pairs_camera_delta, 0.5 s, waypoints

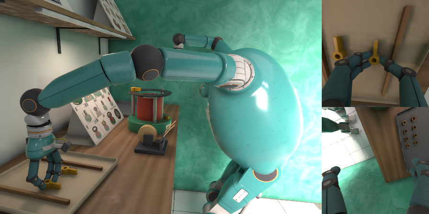R 102 -193 1327, -3 97 24, -91 -12 39, 126, tips 0 -86 139, 12 85 140, -12 84 140. L -328 214 589, -4 97 26, -16 25 -96, 16, tips 0 16 145, 12 -16 146, -12 -17 146. Base. Camera 386, 4 -97 -24

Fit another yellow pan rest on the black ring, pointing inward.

R: thumb thumb_x=+0 thumb_y=+0 thumb_z=+0 index index_x=+0 index_y=+0 index_z=+0 middle middle_x=+0 middle_y=+0 middle_z=+0 | L: position x=+13 y=-38 z=+6 rotation rx=-0.3 ry=+6.0 rz=+1.5 grip=-15 thumb thumb_x=+0 thumb_y=-9 thumb_z=-3 index index_x=+0 index_y=+7 index_z=-3 middle middle_x=+0 middle_y=+7 middle_z=-3
